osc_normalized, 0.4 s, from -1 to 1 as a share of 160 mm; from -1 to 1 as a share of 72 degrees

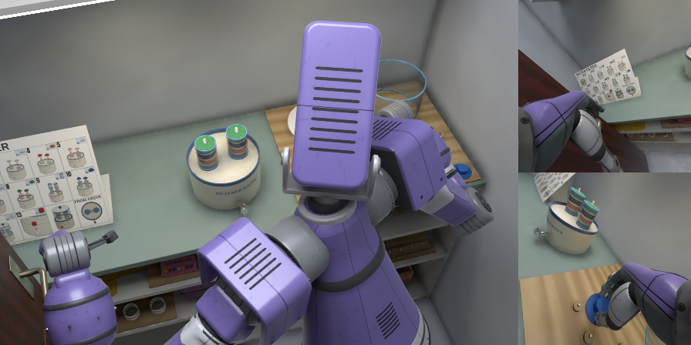R 298 -397 138, 0 -1 -100, 99 13 0, 25, tips 15 27 124, 24 66 125, 6 67 125, -10 42 57. L 392 376 312, 0 0 -100, -100 0 0, 96, tips 15 12 123, 21 -106 124, 4 -106 125, -13 -107 122. Base. Camera -299 445 1307, 48 -40 -78, -67 -74 -3

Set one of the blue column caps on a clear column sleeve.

[0.312, 0.560, 0.266, 0.001, -0.002, 0.236, 0.78, 0.000, 0.000, 0.000, 0.000, 0.000, 0.000, 0.000, 0.000, 0.000, 0.000, 0.005, -0.007, 0.000, 0.000, 0.000, 0.000, 0.000, 0.000, -1.00, 0.000, 0.000, 0.000, 0.000, 0.000, 0.000, 0.000, 0.000, 0.000, 0.000, 0.000, 0.000, 0.000, 0.000, 0.000]
